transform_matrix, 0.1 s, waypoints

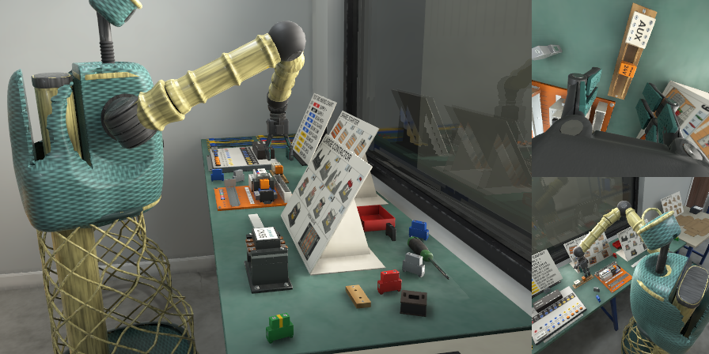R 671 23 101, -1 0 -100, 96 -27 -1, 70. Base. Camera -171 -1756 565, 39 88 -27, 91 -41 -3
matrix: 0.274 0.962 -0.014 0.671 0.962 -0.274 -0.002 0.023 -0.006 -0.013 -1.000 0.101; gripper: 0.070
base: 0.000 0.000 0.000

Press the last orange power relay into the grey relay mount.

matrix: 0.279 0.960 0.005 0.678 0.960 -0.279 0.001 0.032 0.002 0.004 -1.000 0.091
